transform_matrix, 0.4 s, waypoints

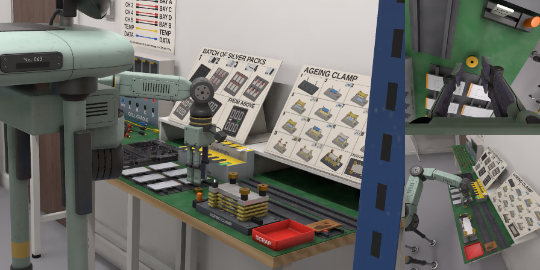R 649 132 856, 0 -1 -100, -97 -23 0, 33. Base. Camera -547 -1298 1424, 63 74 -23, 77 -64 4
matrix: 0.235 -0.972 -0.003 0.649 -0.972 -0.235 -0.006 0.132 0.006 0.004 -1.000 0.856; gripper: 0.033
base: 0.000 0.000 0.000

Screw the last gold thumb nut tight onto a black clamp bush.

matrix: 0.268 -0.963 0.004 0.650 -0.963 -0.268 -0.001 0.132 0.002 -0.004 -1.000 0.821
